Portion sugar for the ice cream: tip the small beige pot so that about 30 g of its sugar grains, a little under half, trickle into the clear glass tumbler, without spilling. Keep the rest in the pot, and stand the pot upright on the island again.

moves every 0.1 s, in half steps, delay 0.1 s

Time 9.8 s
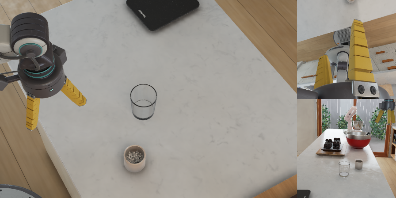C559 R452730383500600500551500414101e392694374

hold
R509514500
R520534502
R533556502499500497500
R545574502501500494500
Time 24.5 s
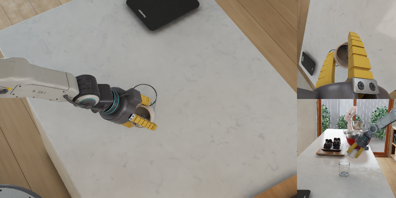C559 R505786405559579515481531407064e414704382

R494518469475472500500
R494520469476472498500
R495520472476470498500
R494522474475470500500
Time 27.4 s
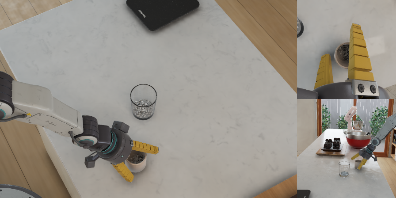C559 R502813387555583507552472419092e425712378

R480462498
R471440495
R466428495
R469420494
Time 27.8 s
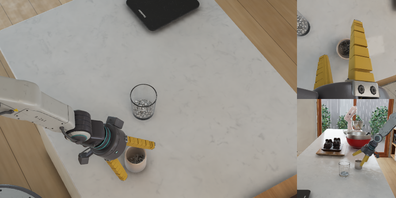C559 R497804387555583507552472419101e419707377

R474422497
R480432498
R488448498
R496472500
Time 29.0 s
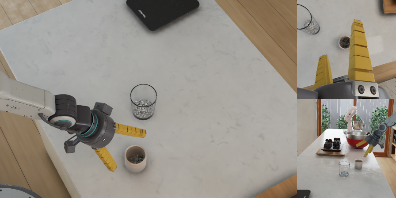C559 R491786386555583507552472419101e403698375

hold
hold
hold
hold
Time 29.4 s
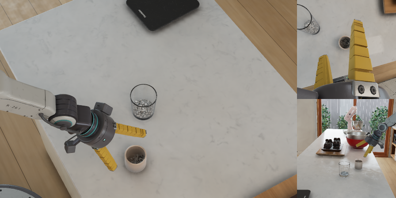C559 R492786386555583507552472419101e404698375

hold
hold
hold
hold
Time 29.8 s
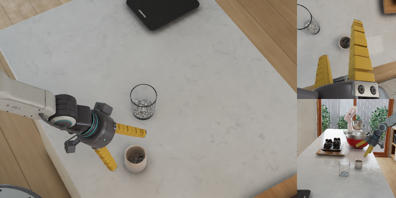C559 R492786386555583507552472419101e404698375

done
